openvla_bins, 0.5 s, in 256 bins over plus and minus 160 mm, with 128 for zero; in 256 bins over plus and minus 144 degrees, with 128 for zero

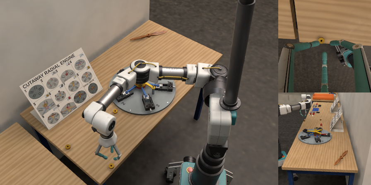R -140 313 1385, 1 65 76, 92 -31 25, 35, tips 0 -24 199, 21 12 200, -21 12 199. Base. Camera 1346, -1 -65 -76

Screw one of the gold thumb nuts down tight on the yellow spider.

127 151 147 128 126 126 51 128 128 128 128 128 128 128 128 128 128 128 128
